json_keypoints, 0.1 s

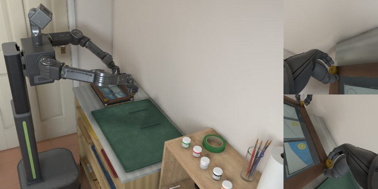R 638 -154 894, -2 -1 -100, 85 52 -2, 30, tips 12 18 104, 20 60 106, 5 60 105, -8 34 50, -18 34 46. L 639 157 895, 0 -1 -100, -84 -54 0, 30, tips 13 -18 104, 20 -61 105, 5 -61 105, -9 -34 52, -19 -33 47. Base. Camera -143 -1773 2000, 40 75 -52, 90 -44 6
{"right": {"points": [640.0, -152.1, 1013.7, 616.8, -166.6, 894.3, 659.2, -140.5, 893.2], "thumb": [12.1, 17.7, 104.1], "index": [20.1, 59.9, 105.5], "middle": [4.9, 60.2, 105.2], "ring": [-8.2, 33.5, 50.2], "little": [-18.3, 33.7, 45.9]}, "left": {"points": [638.7, 157.4, 1014.9, 617.5, 143.1, 895.0, 659.7, 170.5, 894.8], "thumb": [12.6, -17.8, 104.4], "index": [19.8, -60.7, 105.1], "middle": [5.4, -60.9, 104.7], "ring": [-8.7, -33.7, 52.1], "little": [-18.5, -33.1, 46.9]}, "base": [0.0, 0.0, 0.000]}

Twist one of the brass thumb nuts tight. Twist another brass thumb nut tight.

{"right": {"points": [639.8, -153.4, 1014.6, 622.2, -170.6, 894.5, 657.9, -135.4, 894.7], "thumb": [12.2, 17.5, 104.4], "index": [20.1, 60.0, 105.7], "middle": [4.8, 60.5, 105.2], "ring": [-8.3, 33.7, 52.5], "little": [-18.1, 32.8, 48.2]}, "left": {"points": [637.5, 156.2, 1014.3, 620.4, 138.1, 894.2, 654.4, 175.2, 894.3], "thumb": [12.7, -18.0, 104.4], "index": [19.8, -60.8, 105.1], "middle": [5.5, -60.9, 104.8], "ring": [-8.7, -32.5, 53.9], "little": [-18.4, -33.3, 49.0]}, "base": [0.0, -0.1, 0.000]}
